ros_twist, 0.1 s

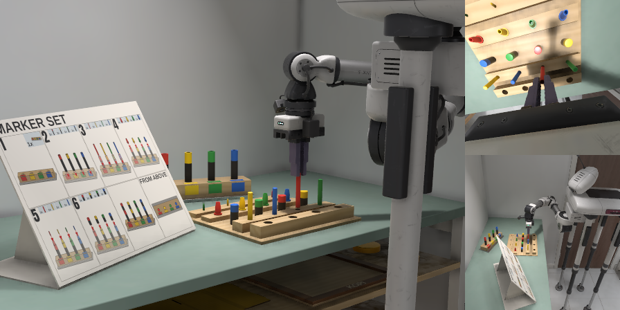R 547 -48 115, 0 1 -100, -1 -100 -1, 9. Base. Camera -597 1136 429, 74 -65 -17, -66 -76 1

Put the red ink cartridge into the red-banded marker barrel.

twist: {linear: {x: 0.054, y: 0.011, z: 0.103}, angular: {x: 0.00, y: 0.00, z: 0.00}}
gripper: {position: 0.008}
cmd_vel: {linear: {x: 0.000, y: 0.000}, angular: {z: 0.00}}
